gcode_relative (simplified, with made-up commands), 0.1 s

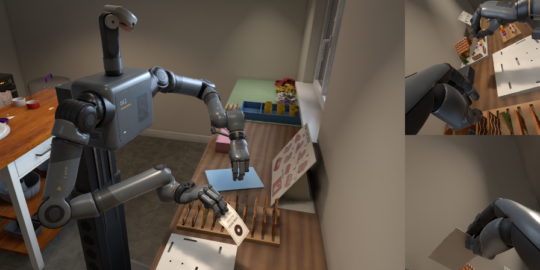R 536 -158 263, 88 -19 -44, 41 -17 90, 0, tips 17 42 123, 24 54 125, 6 56 124, -13 55 121. L 510 84 242, 6 -11 -99, -51 85 -13, 16, tips 16 -31 124, 25 -63 124, 6 -63 125, -13 -40 67. Base. Camera 757 -883 891, -34 83 -44, 92 38 2

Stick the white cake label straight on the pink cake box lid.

T2 G91 G1 X0.0 Y0.0 Z0.0 A0.0 B0.0 C0.0 S15.9
M100 (base) 0.0 0.0 0.3
